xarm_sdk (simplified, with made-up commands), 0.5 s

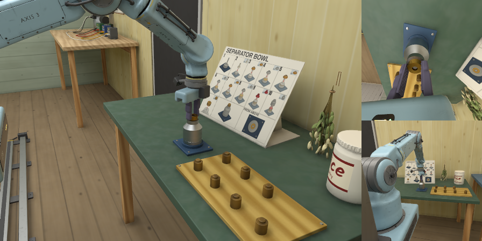R 722 10 103, 0 0 -100, 91 41 0, 27. Base. Camera 287 -787 449, 40 83 -38, 90 -43 0
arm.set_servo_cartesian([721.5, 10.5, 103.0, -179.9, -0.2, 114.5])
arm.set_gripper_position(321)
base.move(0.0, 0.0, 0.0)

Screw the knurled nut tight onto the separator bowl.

arm.set_servo_cartesian([721.5, -4.8, 102.8, -179.8, 0.3, 53.7])
arm.set_gripper_position(206)
base.move(0.0, 0.2, 0.0)
